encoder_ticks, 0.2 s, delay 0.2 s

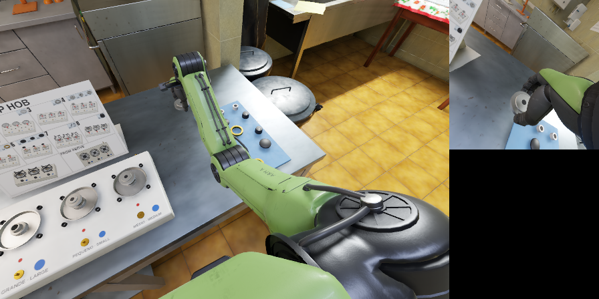R joints 45 -2 79 -87 -3, 686 -132 191, 0 0 -100, 100 6 0, 50, tips 15 14 125, 24 79 125, 7 78 125, -10 42 56. Torso joints 807. Base. Head -26 54. Camera 117 -32 672, 52 -25 -81, -44 -90 0
2562,2023,2949,1053,2019,50,15,14,125,24,79,125,7,78,125,-10,42,56,807,0,0,2048,1754,2668

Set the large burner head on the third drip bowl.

2563,2023,2946,1055,2019,35,18,49,115,22,61,122,6,61,120,-10,42,57,807,-102,-11,2196,1755,2668
